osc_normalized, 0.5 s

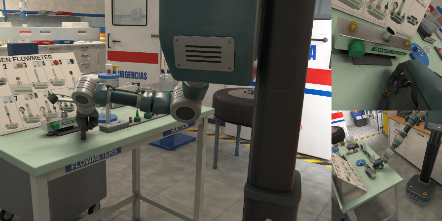R 565 -308 -3, 2 -3 -100, 54 -84 4, 14, tips 17 26 106, 17 68 108, 6 44 74, -10 40 65, -21 39 59. Base. Camera -106 652 395, 34 -91 -25, -94 -35 2

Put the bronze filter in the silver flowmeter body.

[0.001, -0.002, -0.003, -0.003, -0.001, 0.015, 0.85, 0.006, 0.033, -0.003, 0.001, -0.028, -0.001, 0.000, 0.000, 0.000, 0.000, 0.000, 0.000, 0.000, 0.000, 0.000, 0.000, 0.000, 0.000]
